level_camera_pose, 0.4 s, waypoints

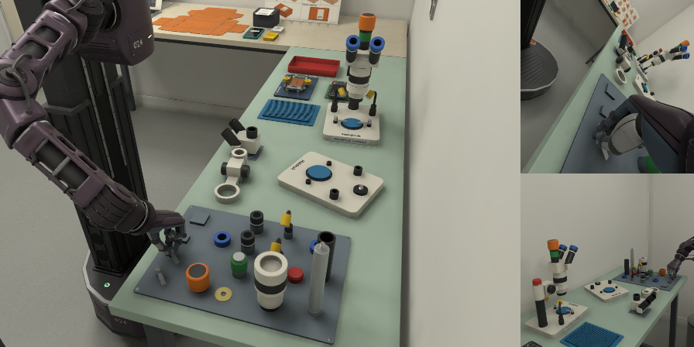R -185 627 605, 16 98 -11, 52 1 86, 4, tips 12 28 105, 20 43 106, 5 45 105, -8 34 52, -17 33 47. Base. Camera 651, 0 59 81, 100 0 0
R454657401516598489552501586004t500500500i500500500m500500500r500500500l500500500 B500500500

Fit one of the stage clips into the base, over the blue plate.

R454655401516598489553500585000t503515496i498495498m500496498r500500497l500501497
